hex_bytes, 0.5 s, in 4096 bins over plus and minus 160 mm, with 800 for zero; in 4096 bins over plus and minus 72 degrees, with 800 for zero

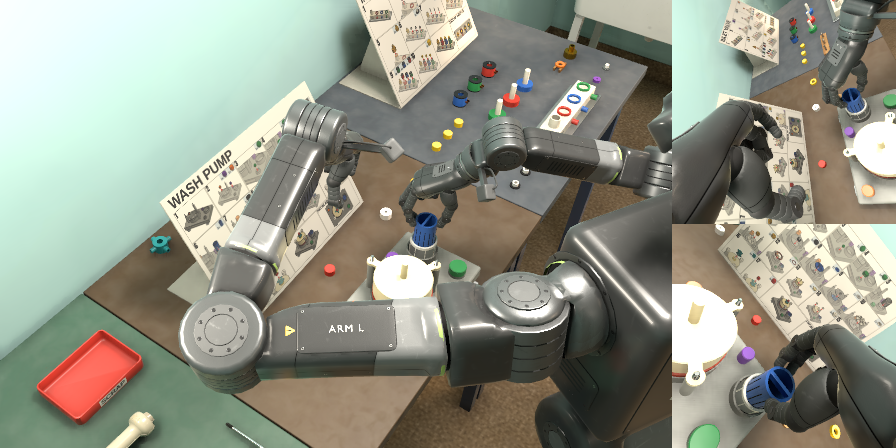R 178 966 933, -2 100 0, -98 -2 20, 35, tips 15 21 124, 24 71 125, 6 71 125, -10 43 56, -22 41 51. L 20 785 829, 0 100 0, -27 0 -96, 41, tips 15 -8 117, 15 -85 118, 6 -43 74, -10 -40 66, -21 -39 59. Base. Camera 1927, 0 72 69, 100 -1 0

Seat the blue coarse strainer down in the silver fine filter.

8047F8940800800800CA0800800800800800800800800800800800800800800800800800800800800800924800800800800800800800800800800800800800800800800800800
